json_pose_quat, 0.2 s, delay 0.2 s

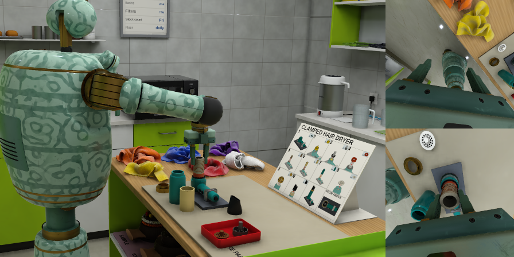R 500 -152 144, 0 -1 -100, 94 -34 0, 40. L 376 270 287, -1 0 -100, 26 -96 0, 86. Base. Camera -750 -1437 647, 67 71 -21, 73 -68 3
{"right": {"position": [0.500, -0.152, 0.144], "rotation": [0.002, 0.817, 0.576, -0.002], "gripper": 0.040}, "left": {"position": [0.376, 0.270, 0.287], "rotation": [0.001, -0.991, -0.133, 0.004], "gripper": 0.086}, "base": [0.000, 0.000, 0.000]}

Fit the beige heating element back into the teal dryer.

{"right": {"position": [0.500, -0.153, 0.144], "rotation": [0.002, 0.817, 0.576, -0.003], "gripper": 0.053}}
